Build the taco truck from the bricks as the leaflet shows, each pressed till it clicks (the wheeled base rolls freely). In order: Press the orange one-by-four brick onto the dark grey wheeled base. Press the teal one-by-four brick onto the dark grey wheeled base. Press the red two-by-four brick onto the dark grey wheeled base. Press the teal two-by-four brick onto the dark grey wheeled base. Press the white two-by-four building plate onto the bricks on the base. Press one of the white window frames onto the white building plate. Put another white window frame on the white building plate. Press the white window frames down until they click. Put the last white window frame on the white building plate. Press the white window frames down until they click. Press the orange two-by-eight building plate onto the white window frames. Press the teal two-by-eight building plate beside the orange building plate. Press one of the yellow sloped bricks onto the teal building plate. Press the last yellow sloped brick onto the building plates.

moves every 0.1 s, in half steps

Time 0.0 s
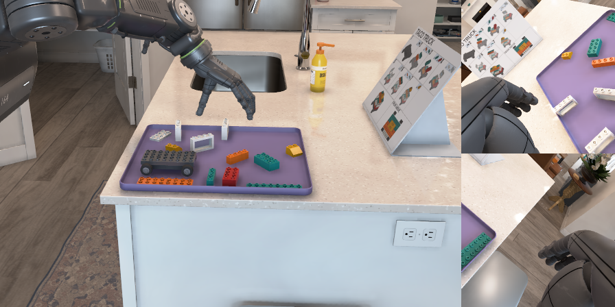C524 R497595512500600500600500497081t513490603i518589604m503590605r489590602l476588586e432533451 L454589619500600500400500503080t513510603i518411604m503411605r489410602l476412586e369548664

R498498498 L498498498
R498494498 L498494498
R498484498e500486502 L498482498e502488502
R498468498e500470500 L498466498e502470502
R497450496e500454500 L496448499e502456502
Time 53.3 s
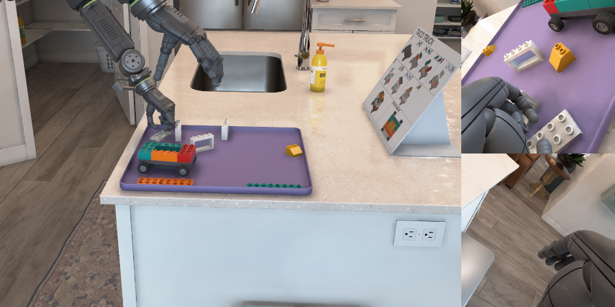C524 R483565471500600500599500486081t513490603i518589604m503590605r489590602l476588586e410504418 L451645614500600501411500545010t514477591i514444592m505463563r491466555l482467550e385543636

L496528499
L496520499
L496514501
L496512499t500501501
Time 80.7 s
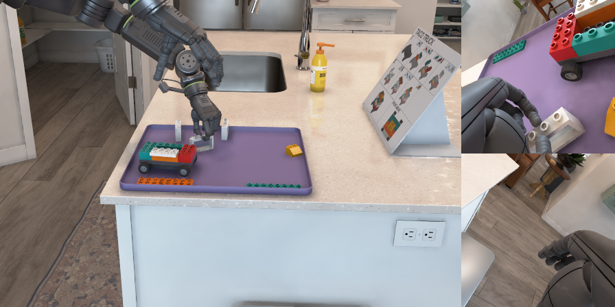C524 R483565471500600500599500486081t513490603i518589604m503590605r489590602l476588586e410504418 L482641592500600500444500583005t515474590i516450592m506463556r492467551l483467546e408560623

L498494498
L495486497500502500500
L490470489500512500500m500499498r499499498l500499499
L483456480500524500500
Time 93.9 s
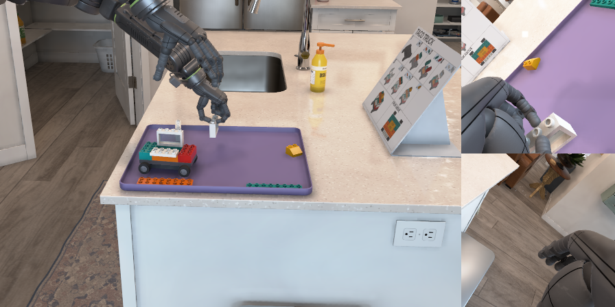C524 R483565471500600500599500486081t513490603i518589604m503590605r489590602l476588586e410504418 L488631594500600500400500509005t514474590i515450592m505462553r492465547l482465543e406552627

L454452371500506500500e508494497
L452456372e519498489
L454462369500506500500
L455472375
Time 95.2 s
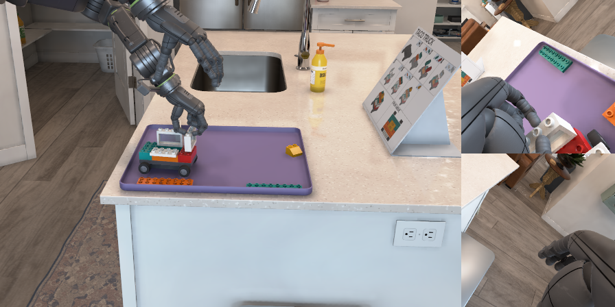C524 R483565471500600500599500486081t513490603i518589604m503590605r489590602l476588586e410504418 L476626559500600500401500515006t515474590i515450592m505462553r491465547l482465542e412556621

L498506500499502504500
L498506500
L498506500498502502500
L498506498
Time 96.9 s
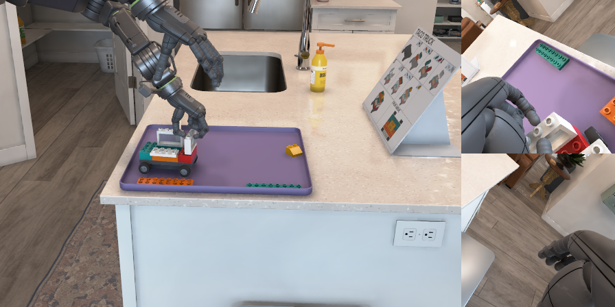C524 R483565471500600500599500486081t513490603i518589604m503590605r489590602l476588586e410504418 L476628559498600499401498516010t515477590i515448592m505462553r491465547l482465542e413557621

Lt499500500i500497500m500501504r500501503l500501501
L498496498m500500505l500502504
L498484498t500499501m500500505r500501506l500501503
L496472499500502500500t500502501i499496500m500500505l501501505
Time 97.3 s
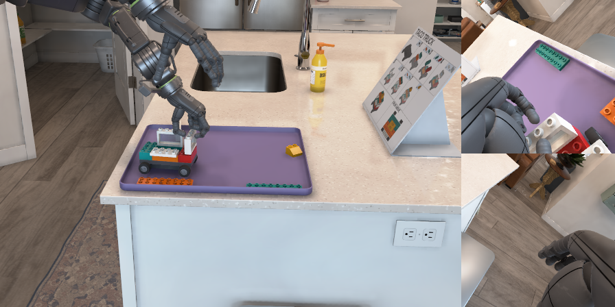C524 R483565471500600500599500486081t513490603i518589604m503590605r489590602l476588586e410504418 L476627559498600499401498516011t514477590i515445592m505462557r492466550l482466545e412556621

L491470507502512498500t499508501i498491500m500501504
L484478517502522498500t499509501m500501504r500500503l501501503
L477488522500530498500r500500502
L476494526500536498500t500502500l500500501
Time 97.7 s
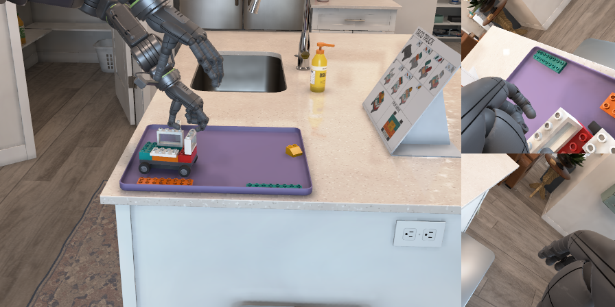C524 R483565471500600500599500486081t513490603i518589604m503590605r489590602l476588586e410504418 L474624561499600500404499527023t513486591i513436592m505463562r492466555l482467549e410554624

L476496526500538498500t500500499l500500501
L476498526499536496500t500500499
L483498519499526496500
L489498510500514498500
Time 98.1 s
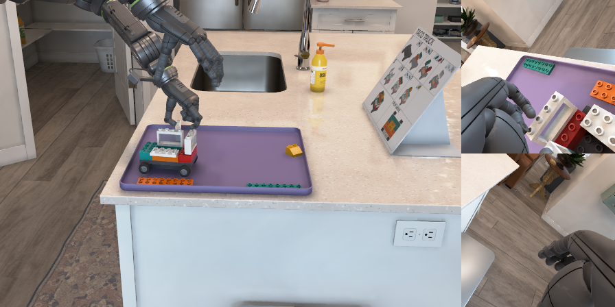C524 R483565471500600500599500486081t513490603i518589604m503590605r489590602l476588586e410504418 L471623565500600500410501544023t513486590i513436592m505463562r492466555l482467550e405550628

hold
hold
hold
hold
L496504501497500492500
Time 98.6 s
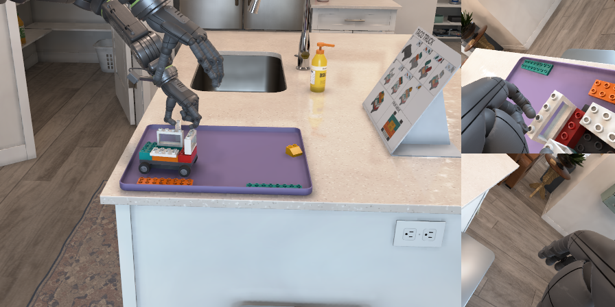C524 R483565471500600500599500486081t513490603i518589604m503590605r489590602l476588586e410504418 L471623566500600500411500545023t513486590i513436592m505463562r492466555l482467550e404550628

L496512501494500487500
L496516499
L496518499497500496500
L497516496503500504500
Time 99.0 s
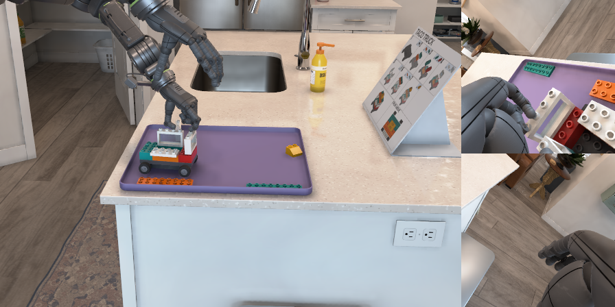C524 R483565471500600500599500486081t513490603i518589604m503590605r489590602l476588586e410504418 L471626566505600497411506545023t513486590i513436591m505463562r492466555l482467550e403551629

L497516496503500508500i500499500
L498518498505500509500
L496520499505500509500
L496524499505500509500i500497502e519502489
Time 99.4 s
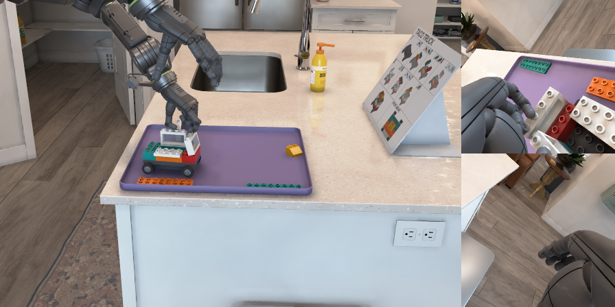C524 R482565471500600500599500486081t513490603i518589604m503590605r489590602l476588586e411504418 L471627565501600500411501545021t511484589i514437590m505463562r492466555l482467550e404552628

L496528501503500510500t502503502i499497502
Lt503503502
L496524503t505504502
L498514502500500500500t505504503i499497503
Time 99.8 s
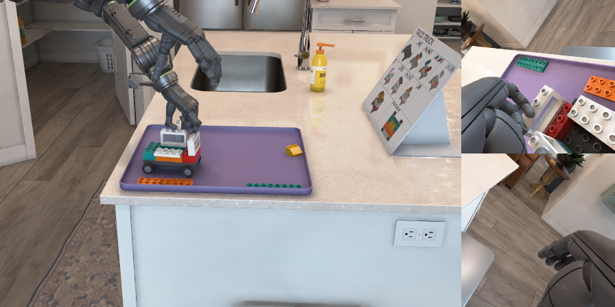C524 R482565471500600500599500486081t513490603i518589604m503590605r489590602l476588586e411504418 L471627565499600501411499546021t510484589i514436590m505463562r492466555l482467550e406551627

L498502502500500498500t506505503
L498492502t506505503
L496484503t506505502
L496484501t505504502
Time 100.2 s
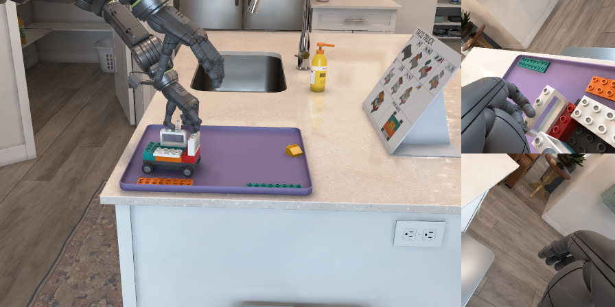C524 R483566471500600500599500486081t513490603i518589604m503590605r489590602l476588586e411504418 L471626566500600500411499546027t516488591i513434593m505463562r492466555l482467550e405550628

Lt502502501
Lt497498499i500502499
L496494499t496497499
hold
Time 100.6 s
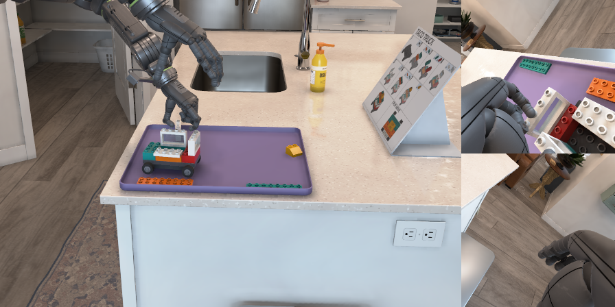C524 R482565471500600500599500486081t513490603i518589604m503590605r489590602l476588586e410504418 L471624566500600500411500546025t514487591i513435592m505463562r492466555l482467550e405550628

Li500501499
L500500498
L506500497500500498500
L512500496497500496500
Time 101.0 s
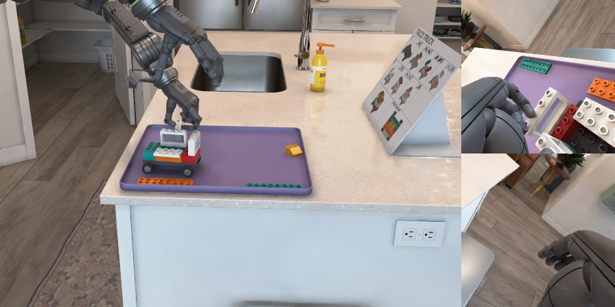C524 R483565471500600500599500486081t513490603i518589604m503590605r489590602l476588586e410504418 L471624566500600500411500546024t514486591i513436591m505463562r492466555l482467550e405550628

L512502496
L508506497
L502512498500500500500
L498514498
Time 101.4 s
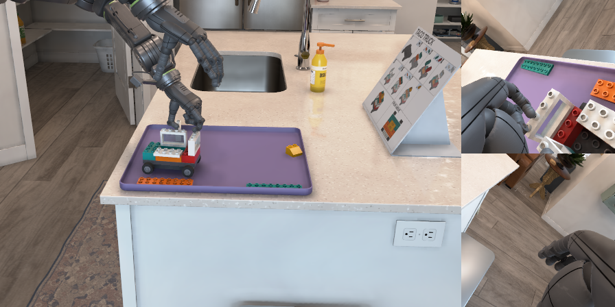C524 R483565471500600500599500486081t513490603i518589604m503590605r489590602l476588586e410504418 L473626565501600499411501546024t514486591i513436591m505463562r492466555l482467550e406551627

L498516498502500502500
L496516499503500504500
L496520499
L496524501503500504500
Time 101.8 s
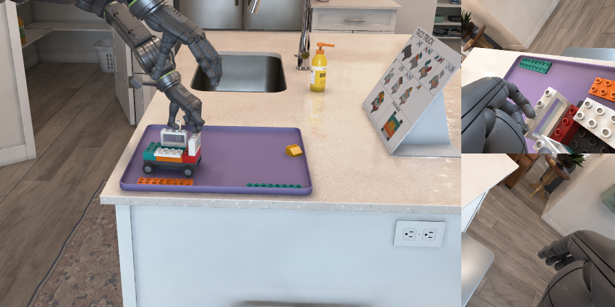C524 R482565471500600500599500486081t513490603i518589604m503590605r489590602l476588586e411504418 L473626565500600500411500546022t512485590i514436590m505463562r492466555l482467550e407551627

L498528500503500504500i500499501
L498532500
Lt502502501i499498502
L496528503t503502502i499498503
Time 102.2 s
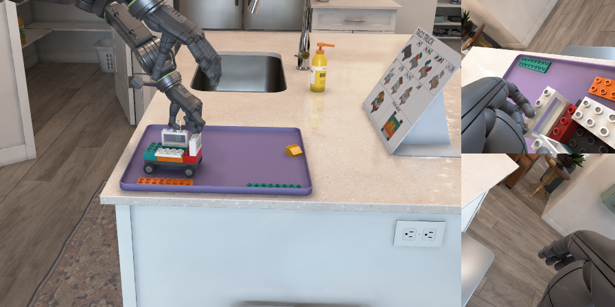C524 R482565471500600500599500486081t513490603i518589604m503590605r489590602l476588586e411504418 L473627565499600501411499545022t511484589i514436589m505463562r492466555l482467550e408551626

L502502502500500500500t503504502
Lt504504502i499498504
Lt504504502i499497504
hold
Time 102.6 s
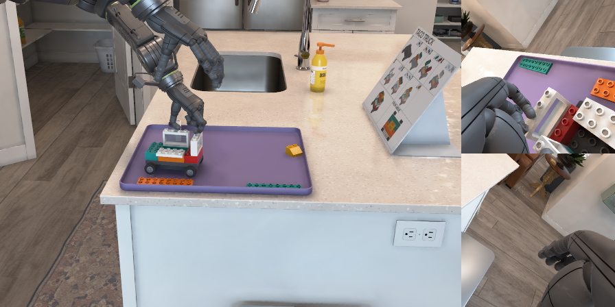C524 R483566471500600500599500486081t513490603i518589604m503590605r489590602l476588586e411504418 L474626565499600501411499546024t514487590i513436591m505463562r492466555l482467550e407551626

Li499496503
L494504501
L496504501i499496502
L498502500t500501501
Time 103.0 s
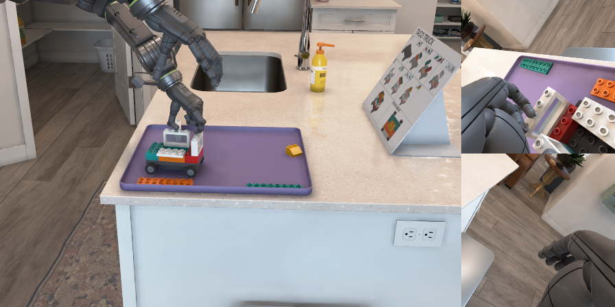C524 R482565471500600500599500486081t513490603i518589604m503590605r489590602l476588586e410504418 L474626565500600501411500546026t515488591i513434593m505463562r492466555l482467550e407551626

L498500500t499501501
Li500499501
L496498499t498499499
L492494501i500501500
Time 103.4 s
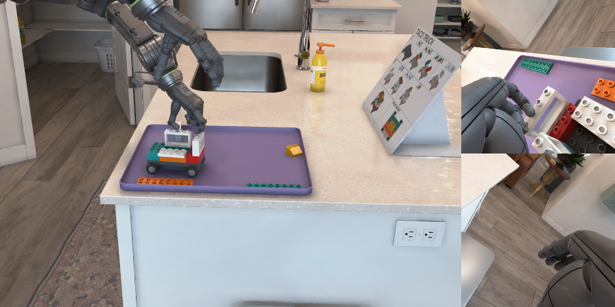C524 R483565471500600500599500486081t513490603i518589604m503590605r489590602l476588586e410504418 L474626565500600501411499546028t514488592i513433593m505463562r492466555l482467550e407551626

L490488502t499498499
L490488502498500500500i500501499
Li500502499
Li500501499
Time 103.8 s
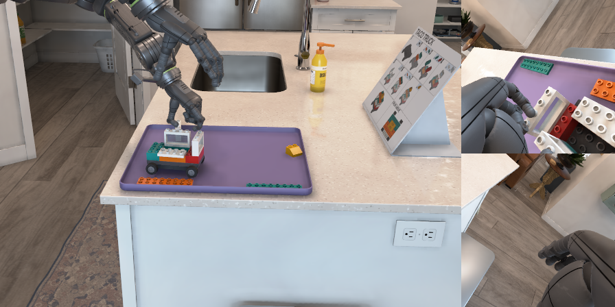C524 R483565471500600500599500486081t513490603i518589604m503590605r489590602l476588586e410504418 L473624566499600500411499546025t513487591i513434592m505463562r492466555l482467550e406550627

Li500501499
L498498498
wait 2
L498494498
L498488498i500501500
L494488513500492500500t501496500i501505500
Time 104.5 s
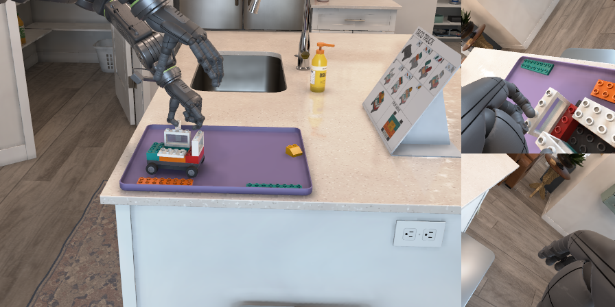C524 R483565471500600500599500486081t513490603i518589604m503590605r489590602l476588586e410504418 L473624566499600500411499545024t513486591i513435591m505463562r492466555l482467550e406550627

L491496534500482500500
L484506565500474500500i501505500
L480512594502468500500t500498500i500504500
L475518615502466500500t500498500
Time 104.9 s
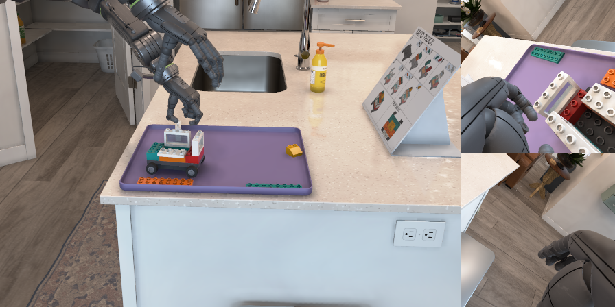C524 R483565471500600500599500486081t513490603i518589604m503590605r489590602l476588586e410504418 L471624574499600500406499535017t514482591i514441592m505463562r492466555l482467550e401548630

L473522626502464500500t500498500i500501500
L473524630500464500500t500499499i501503499
L473524630500464500500t500501500i500499500
L475526625502466500500t500499499i500502499
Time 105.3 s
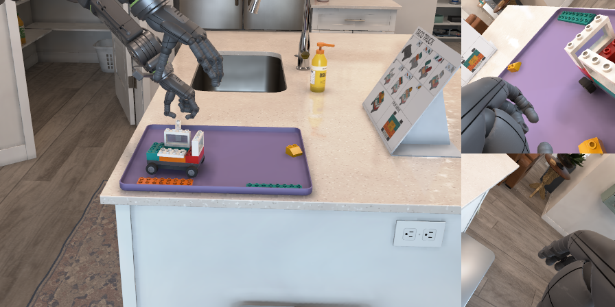C524 R483565471500600500599500486081t513490603i518589604m503590605r489590602l476588586e410504418 L468628594499600500401499516015t514481590i515443591m505463562r492466555l482467550e392545635

L474526619502466500500t500498500i499499500
L477528601502468500500
L482526580502470500500i500499501
L488520552502478500500
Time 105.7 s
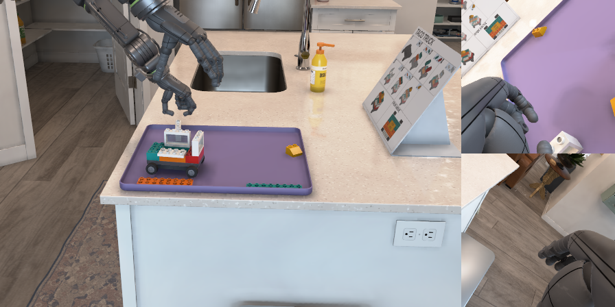C524 R483565471500600500599500486081t513490603i518589604m503590605r489590602l476588586e410504418 L464632611499600500400499498013t514479590i514443591m505463562r492466555l482467550e387543636

L492512528
hold
hold
hold
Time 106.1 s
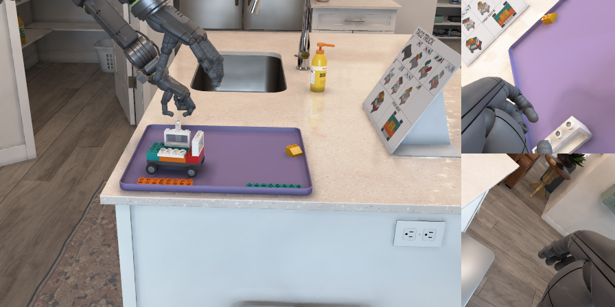C524 R483565471500600500599500486081t513490603i518589604m503590605r489590602l476588586e410504418 L464634615499600500400499493013t514479590i514442592m505463562r492466555l482467550e386543636

hold
L498514498500498500500
L498530498500496500500
L498536498
L498534498t500497500i500503500
